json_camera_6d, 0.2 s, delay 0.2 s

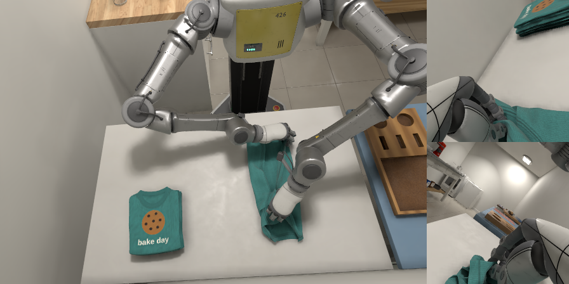R 282 -14 994, 53 34 78, 84 -31 -44, 0, tips 19 50 132, 27 61 135, 7 61 135, -11 55 132. L 214 226 866, 9 44 89, 59 -74 31, 0, tips 19 -50 131, 25 -63 136, 7 -60 135, -11 -55 131. Base. Camera 938, -8 -44 -89
{"right": {"position": [0.282, -0.014, 0.994], "rotation": [-0.092, -0.887, 0.453, 0.844, -0.311, -0.438], "gripper": 0.000, "thumb": [0.019, 0.050, 0.132], "index": [0.027, 0.061, 0.135], "middle": [0.007, 0.061, 0.135], "ring": [-0.011, 0.055, 0.132]}, "left": {"position": [0.214, 0.226, 0.866], "rotation": [-0.800, -0.504, 0.326, 0.594, -0.743, 0.308], "gripper": 0.000, "thumb": [0.019, -0.050, 0.131], "index": [0.025, -0.063, 0.136], "middle": [0.007, -0.060, 0.135], "ring": [-0.011, -0.055, 0.131]}, "base": [0.000, 0.000, 0.000]}

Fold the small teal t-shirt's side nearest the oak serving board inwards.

{"right": {"position": [0.281, -0.012, 0.997], "rotation": [-0.092, -0.887, 0.452, 0.835, -0.316, -0.450], "gripper": 0.000, "thumb": [0.024, 0.084, 0.110], "index": [0.020, 0.036, 0.123], "middle": [0.006, 0.047, 0.129], "ring": [-0.011, 0.056, 0.132]}, "left": {"position": [0.214, 0.230, 0.873], "rotation": [-0.800, -0.504, 0.326, 0.594, -0.742, 0.310], "gripper": 0.000, "thumb": [0.023, -0.082, 0.111], "index": [0.020, -0.036, 0.123], "middle": [0.006, -0.047, 0.128], "ring": [-0.011, -0.055, 0.131]}, "base": [0.000, 0.000, 0.000]}
